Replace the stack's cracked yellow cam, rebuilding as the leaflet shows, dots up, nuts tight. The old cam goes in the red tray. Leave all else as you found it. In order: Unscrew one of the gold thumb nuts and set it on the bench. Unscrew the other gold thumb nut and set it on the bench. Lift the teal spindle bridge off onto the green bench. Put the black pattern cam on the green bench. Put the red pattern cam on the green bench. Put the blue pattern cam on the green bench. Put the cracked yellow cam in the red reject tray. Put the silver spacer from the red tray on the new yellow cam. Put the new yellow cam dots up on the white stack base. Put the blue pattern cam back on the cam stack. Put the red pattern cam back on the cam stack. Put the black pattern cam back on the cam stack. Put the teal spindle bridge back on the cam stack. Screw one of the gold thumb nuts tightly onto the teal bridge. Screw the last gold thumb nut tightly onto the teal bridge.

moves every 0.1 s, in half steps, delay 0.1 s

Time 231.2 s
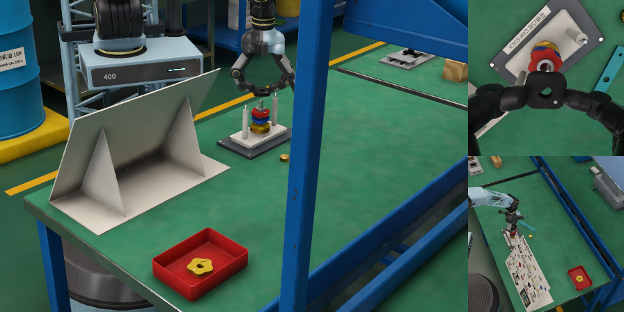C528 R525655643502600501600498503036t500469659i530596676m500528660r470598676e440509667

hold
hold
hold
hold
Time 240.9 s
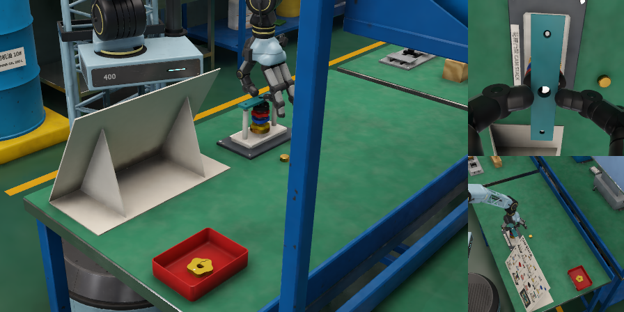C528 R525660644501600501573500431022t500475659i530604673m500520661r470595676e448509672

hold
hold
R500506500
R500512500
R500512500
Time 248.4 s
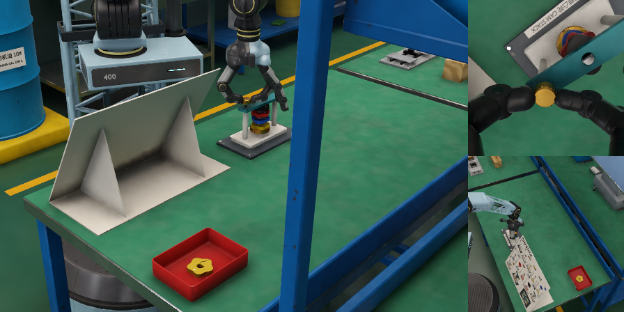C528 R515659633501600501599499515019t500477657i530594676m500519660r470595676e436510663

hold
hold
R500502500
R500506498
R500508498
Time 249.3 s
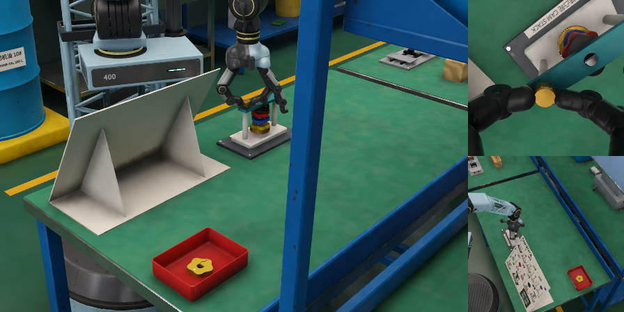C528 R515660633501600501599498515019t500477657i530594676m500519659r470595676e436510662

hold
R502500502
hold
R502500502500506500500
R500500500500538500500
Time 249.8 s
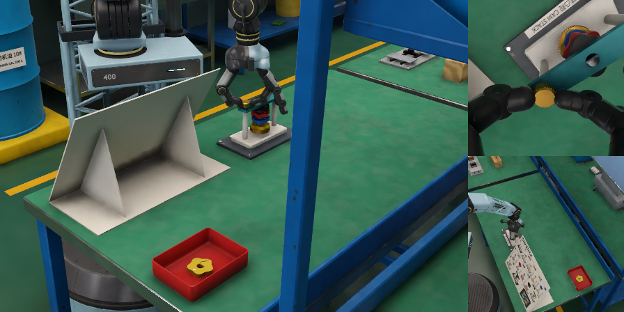C528 R514661633502600501599498514019t500476657i530594676m500519659r470595676e436511661

R500500498500574500500
R498500498498594500500
R498500498498598500500
R498500500498596500500
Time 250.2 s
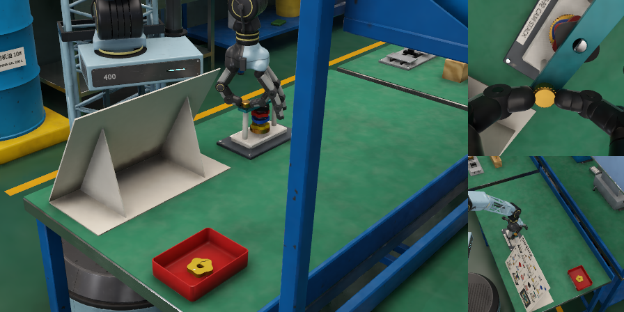C528 R514661633502600500596498472019t500477657i530594676m500519659r470595676e439509666

R498500500500592500500
R498500500500590500500
R496500500498590500500
R496500502498592500500
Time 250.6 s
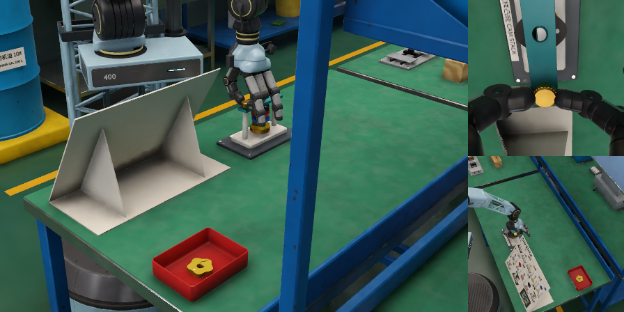C528 R514661632501600499558499418019t500477657i530594676m500519659r470595676e443508671

R498500502498592500500
R498500502500590500500
R498500502500590500500
R498500504498588500500e510500510
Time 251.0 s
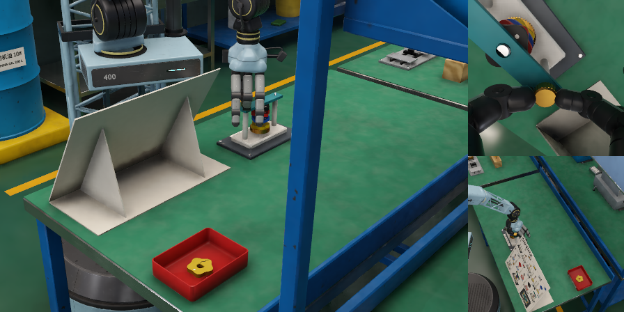C528 R514661633499600498496498400019t500477657i530594676m500519659r470595676e447507675

R498500504498562500500
R498500502
R498500502500504500500
hold
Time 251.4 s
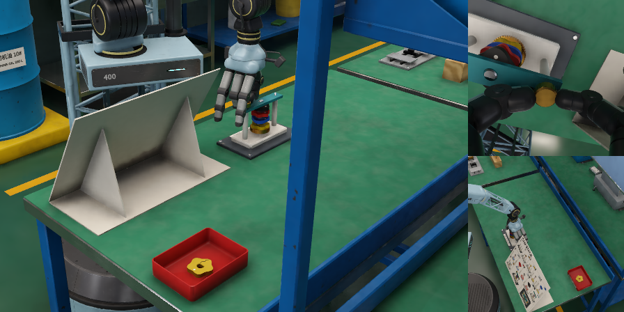C528 R513661633498600498454498411019t500477657i530594676m500519659r470595676e448507677

Rt500507496m500489495
Rt500503498m500495498
Rt500499500m500499500
R498498502500496500500m500500499
R498498502500494500500t500499500m500500499
R500498500500466500500t500499500m500500499
R500500498500432500500t500497500m500501500
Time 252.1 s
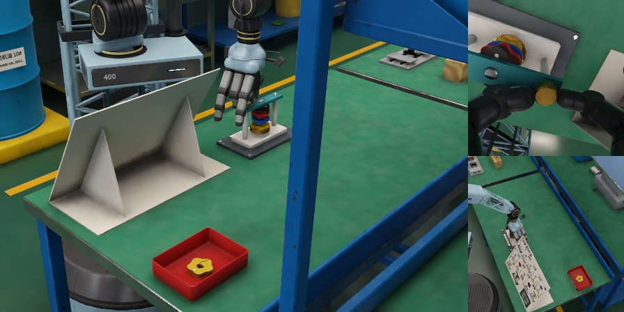C528 R513661633498600498455498411022t500476657i530594676m500521660r470595676e448507677

R500500498500410500500t500496500m500503500
R500500498502406500500m500503500
R502500498502406500500t500499500
R502500498502408500500i500513493r500513493
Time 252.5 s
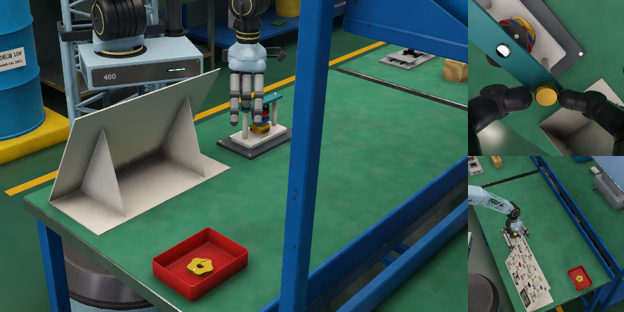C528 R513661633499600498509498400028t500473657i530594676m500524660r470595676e445507674

R502500500500408500500t500500501i500520489m500501500r500517491
R500500498500406498500r500517490
R500502498502406500500i500514491r500515489
R502502498502406500500i500512491r500513490
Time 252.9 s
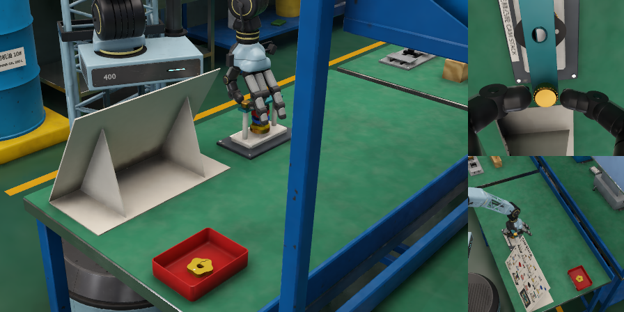C528 R514661633501600498569498428029t500472658i530611667m500525660r470610668e442508671

R504500500502406500500i500510492e479508467
R502500502500406500500r500506496
R500500500500408500500r500503498
R502500500502438500500
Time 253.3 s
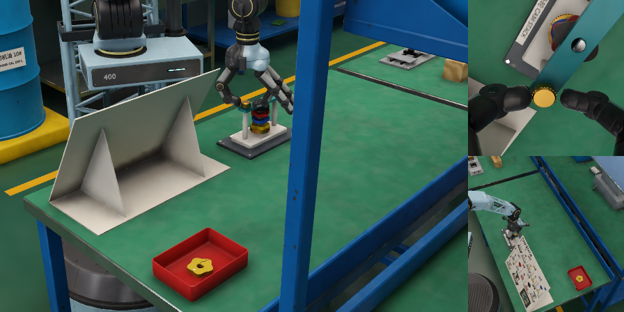C528 R514661633502600500599498487030t500472658i530623658m500525660r470623658e438510664

R500500500502474500500i500501499
hold
hold
Rt500501500m500499500
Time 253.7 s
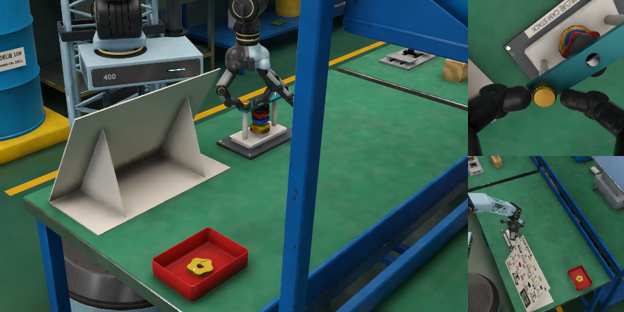C528 R514661633502600501599498516030t500472658i530624657m500525660r470624657e437510661

R500500500500502500500t500505500m500495500
R500500500500504500500
Rm500495500
Rt500500499m500499500
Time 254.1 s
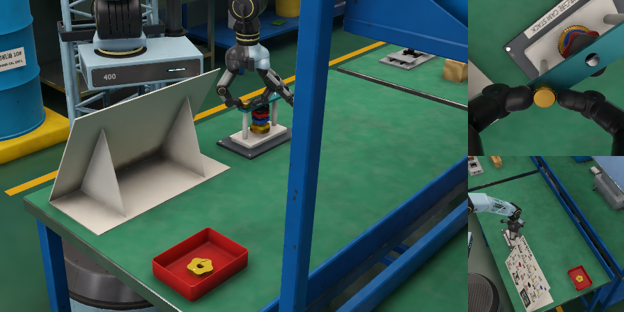C528 R514661633502600501599498514023t500475658i530625657m500521660r470624657e437510662

R500500500500508500500t500502498i500497503m500496498r500498501
R500500500500540500500t500506497i500493506m500491495r500495504
R498500500498576500500t500508496i500493506m500488493r500492507
R498500500498594500500i500492506m500489494r500493506
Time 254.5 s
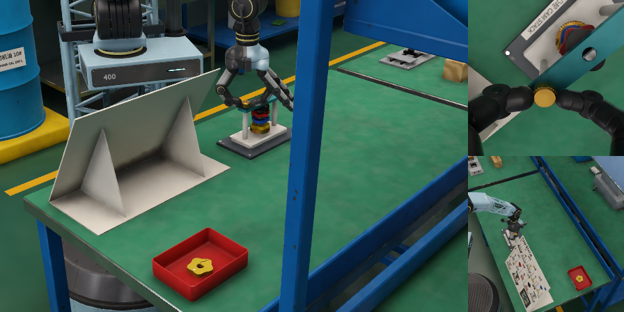C528 R514661632502600501600498495020t500476657i530620661m500519659r470618663e437510663

R498498500498596500500t500509497i500492506m500487495r500494504
R498498502500594500500i500492506r500494504
R498498502500594500500i500492505
R498498502498592500500t500508496i500492505m500487494
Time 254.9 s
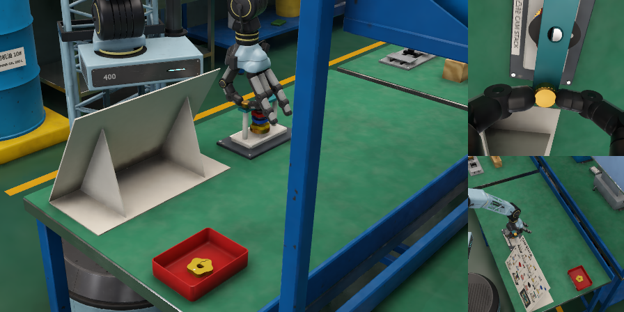C528 R514661632501600499575498433019t500477657i530611667m500519659r470606671e442508669

R498498502498592500500i500492505r500503498
R498500502498594500500i500492505
R498500502500594500500i500492504e513498513
R500498504500594500500
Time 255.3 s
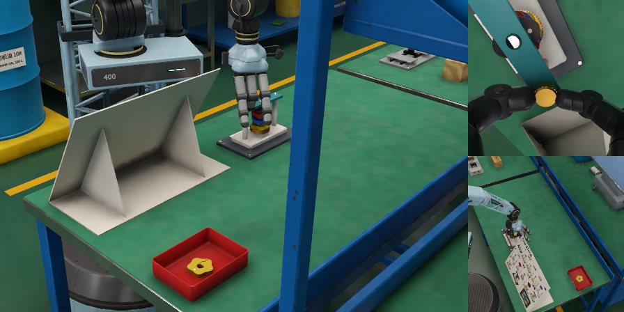C528 R513661633500600498517498401019t500477657i530602673m500520659r470605672e445508674

R500498504500592502500
R500498504498584502500i500496501r500503498
R500500502498552500500
hold
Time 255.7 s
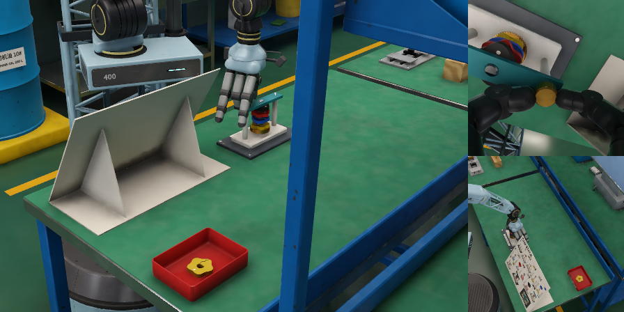C528 R513661633498600498457497410019t500477657i530595676m500520660r470605672e448507677

R500498502500502500500
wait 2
Rt500505498m500490496r500502499
R500498502500498500500t500502499m500497499r500501500
R500498502500496500500t500499500m500499500
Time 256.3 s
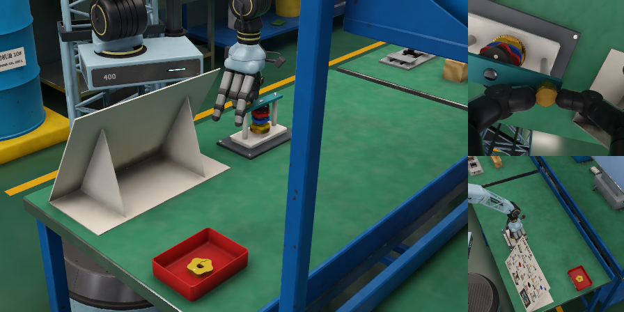C528 R513661633498600498454497411019t500477657i530594676m500520660r470606672e449507677

R500498502500490500500m500500499
R500498500500460500500t500499500m500500499
R500498498500428500500t500498500m500500499
R500500498500410500500t500496500i500502499m500502499r500502499
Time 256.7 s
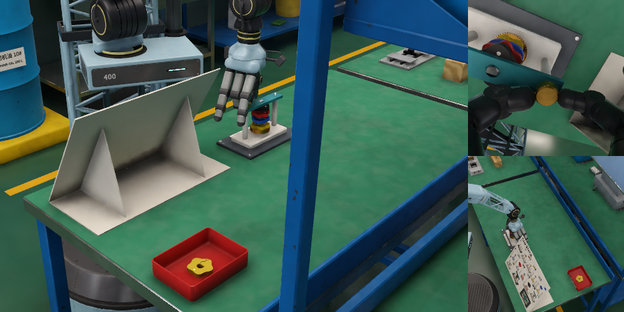C528 R513661633498600498464497407023t500476657i530594676m500522660r470605672e448507677

R500500498502406500500t500496500m500503499
R500500498502406500500m500504500
R500500498502406500500i500503499m500502500r500502499
R502500498500406500500i500513493r500509493e479504473
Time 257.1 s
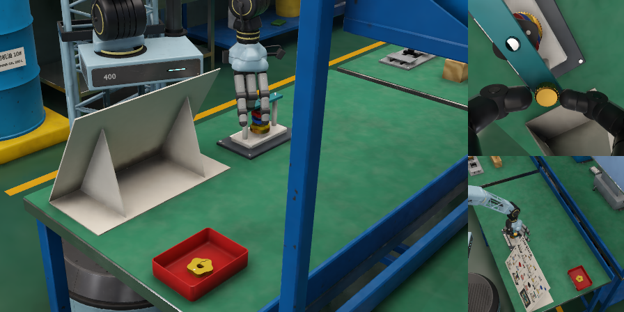C528 R514661633500600498529498404029t500473657i530595675m500525659r470607671e445507674

R502500498500406500500i500517491r500508494
R502502498502408500500i500520488r500514489
R502502500502408500500t500500501i500516489r500514489
R502500500502406500500i500511491r500511491
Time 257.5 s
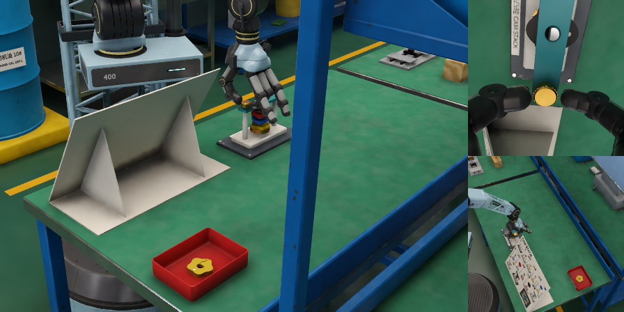C528 R514661633501600499582498443030t500472657i530612667m500526660r470612668e441508669

R500500500502404500500i500507494r500508493
R500500500502412498500
R502500500500446498500
R500500500500480500500
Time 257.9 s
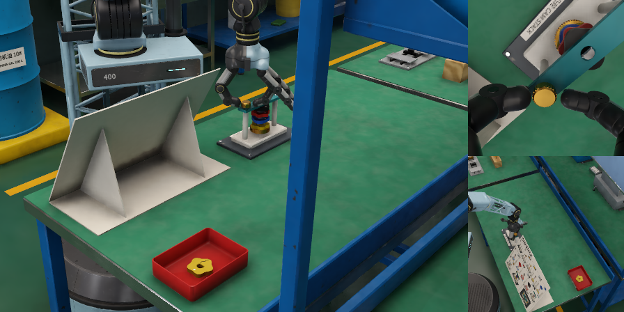C528 R514661633502600501600498506030t500472658i530624658m500526660r470624658e437510663

hold
hold
hold
hold
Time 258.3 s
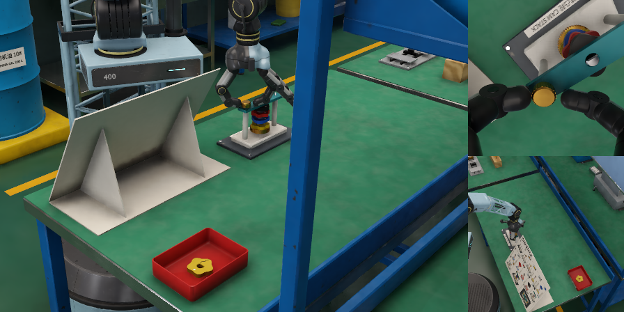C528 R514661633502600501599498515030t500472658i530624657m500526660r470625657e437510662

Rt500504500m500497501
R498502500500502500500t500505500m500496501
Rm500495500
R500500500500502500500t500499500m500495500
R500500500500502500500t500499499m500498499r500499500
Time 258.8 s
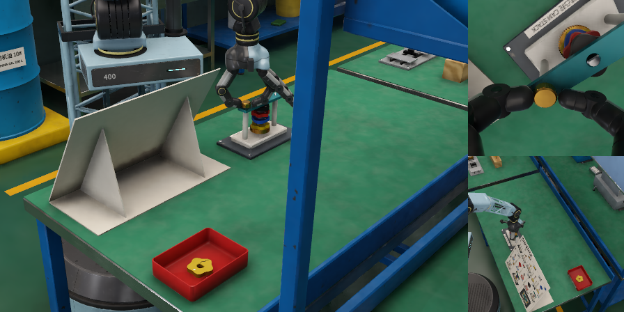C528 R514661633502600501599498514024t500476658i530624657m500522660r470625657e437510662

R500500500500510500500t500502498i500496504m500495497r500497502
R498500500500540500500t500507496i500493506m500490494r500493506
R498500500500574500500t500508496i500493506m500488494r500492506
R498498500498592500500t500507497i500492506r500492506
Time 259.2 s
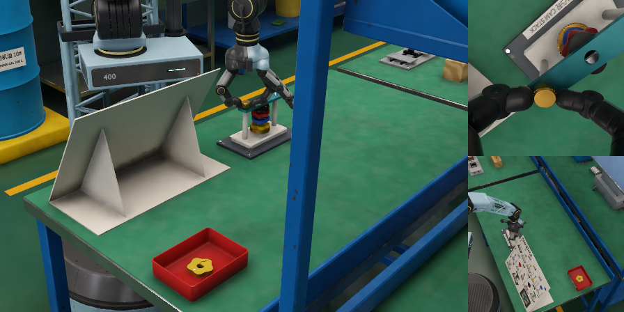C528 R514661633502600501600498502021t500476657i530622660m500520659r470622659e438510663

R498498500498596500500t500508497i500492506m500487494r500492506
R498498502498594500500i500492506r500492505
R498498502500594500500t500508497i500492505r500492505
R498498502500594500500i500492505r500492505
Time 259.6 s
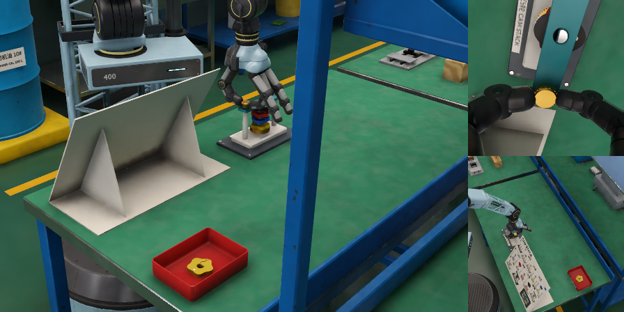C528 R514662633501600499580498440019t500477657i530612667m500519659r470612667e442508669

R498498502498594500500i500493504r500492505
R498498502498592500500i500492504m500486494r500492504
R498498502498592500500r500491504
R498498502500592500500i500494503r500493503e510500512
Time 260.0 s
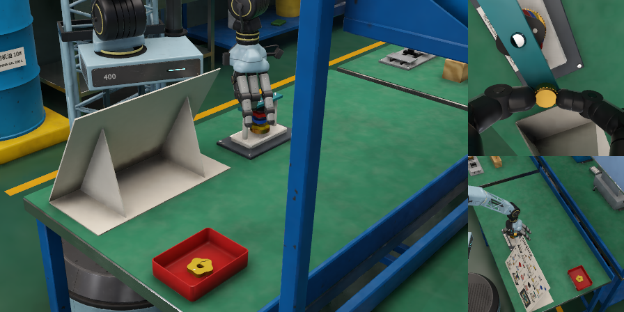C528 R514661633500600498525498403019t500478657i530603673m500520659r470602673e446508674

R498498504500594500500i500494503
R498498504500586500500
R498498504498552500500
hold
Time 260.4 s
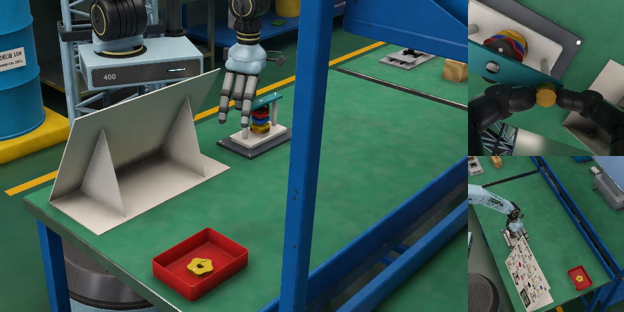C528 R513661633498600498461498408019t500478657i530596676m500520660r470595676e448507677

R498500502500502500500
hold
R498498502t500505498m500490495
Rt500501500m500497499
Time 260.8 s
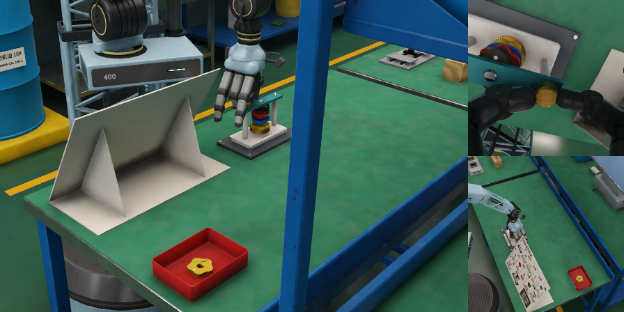C528 R513661633498600498453498412019t500478657i530595677m500520660r470595676e449507677

R498498502500496500500t500499500m500500501
Rm500501500
R498498502500488500500t500499499
R500498500500456500500t500499499m500500499
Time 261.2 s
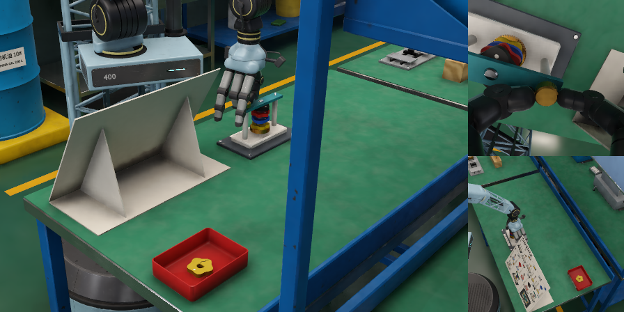C528 R513661633498600498454498411022t500476658i530595677m500522661r470595676e449507677

R500498498500424500500t500496500i500502499m500503499r500502499
R500500498500408500500m500504499
R500500498500406500500
R502500498502406500500i500511494m500501500r500511494
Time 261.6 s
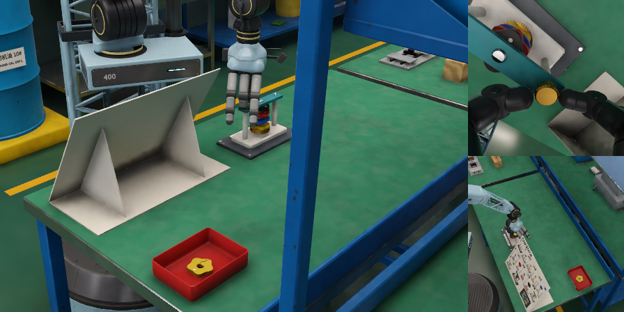C528 R513661633499600497497497400027t500474657i530596676m500524660r470596675e447507676

R502500498502406500500i500517490r500519489
R502502498502406500500i500516490
R500502500502406500500i500516489r500513492e479504471
R500500498502408500500i500512491r500509493
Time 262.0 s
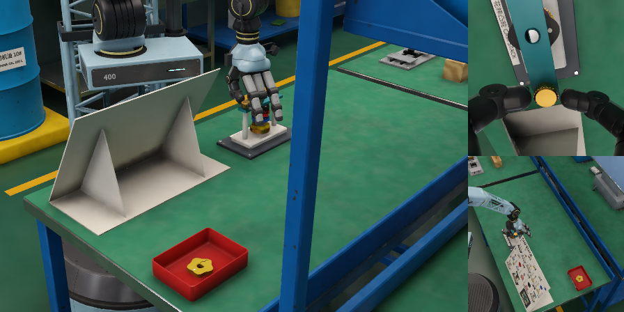C528 R514661633501600498560498420030t500472657i530610668m500526660r470612666e444508672

R500500498502408500500i500510493r500509493
R504500500500406498500i500506495
R504502500500404498500
R500500500502414500500
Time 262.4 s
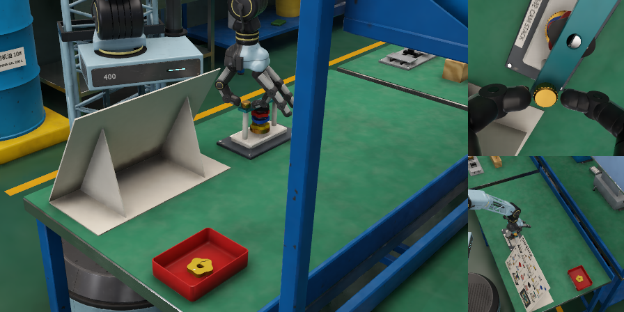C528 R514661633502600499597498475030t500472657i530623658m500526660r470623658e439509666

R500500500502450500500r500501499
R500500500500484500500
hold
hold
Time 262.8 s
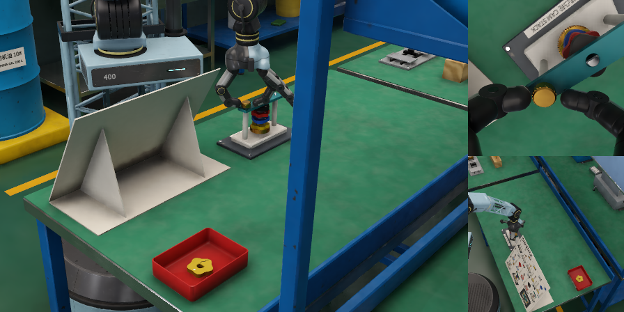C528 R514661633502600501599498515030t500472657i530624657m500526660r470624657e437510662

Rt500502500m500498500
Rt500505500m500495500
R500500500500502500500
Rm500495500
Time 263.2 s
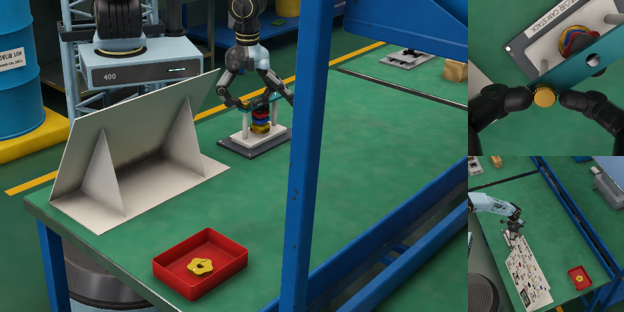C528 R514661633502600501599498514025t500474657i530625657m500523660r470625657e437510662

R500500500500502500500t500499500m500499500
R500500500500508500500t500502498i500496503m500495497r500496504
R500500500500540500500t500506497i500493506m500490494r500493506
R498500500500576500500t500508496i500492506m500487493r500493506
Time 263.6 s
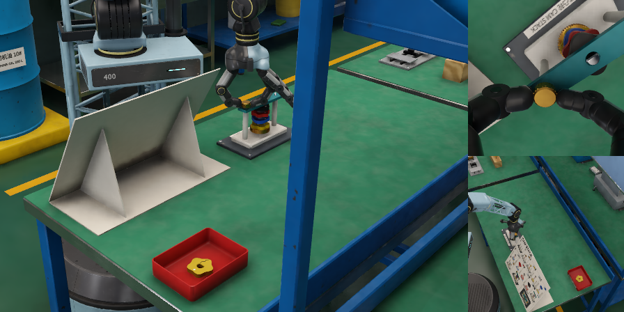C528 R514661633502600500600498509022t500475657i530622659m500520659r470623658e437510663

R498500500500594500500t500507497i500492506m500489495r500492506
R498498500498596500500t500508497i500492506m500487495r500492506
R498498500498594500500i500492505r500492506
R498498502500592500500t500508497i500492505r500492505
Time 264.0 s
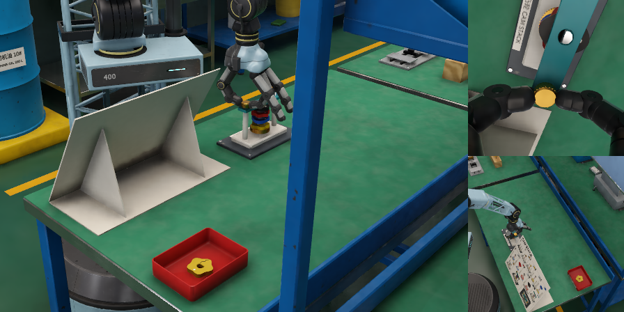C528 R514661632501600499585498447019t500477657i530613666m500519659r470614666e441509668

R498500502500592500500i500492505r500492505
R498500502498594500500i500492505r500492505e513498517
R498500502498594500500i500492505r500492505
R498500502500594500500i500491504r500493504
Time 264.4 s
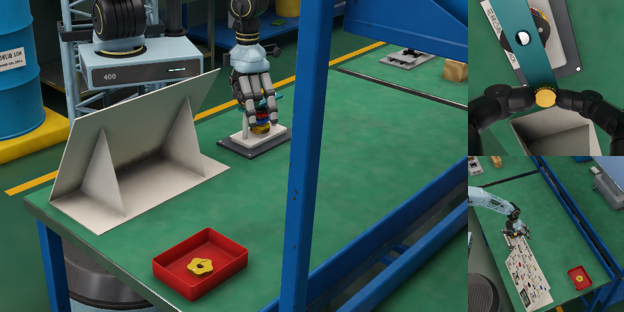C528 R514661633500600498533498406019t500477657i530603672m500519659r470604672e445508673

R498500504500592500500
R498500504498592502500
R498500504498584502500i500498501
R500500502500552500500
